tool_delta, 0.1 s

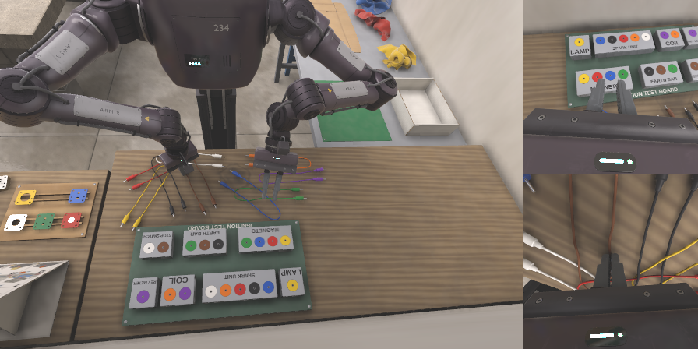R -201 844 482, 0 100 0, -79 0 -61, 2. L 79 655 313, -9 70 -70, -99 0 13, 18. Base. Camera 1722, 8 87 49, 100 -9 0

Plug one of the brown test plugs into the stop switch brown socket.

R515500459501501498498 L500500500 B500500500
